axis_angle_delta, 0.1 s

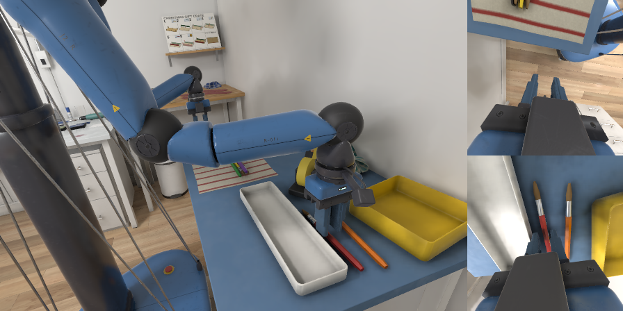R 531 -351 34, 0 0 -100, 100 8 0, 23. L 350 290 82, 0 -17 -98, -100 -4 1, 29. Base. Camera 275 -688 397, 18 89 -42, 97 -24 -10

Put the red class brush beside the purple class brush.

right position: 0.0 0.0 -1.4; rotation: -0.61 -0.78 -0.11 0.2
left position: 0.0 0.0 0.0
base: 0.0 0.0 0.0
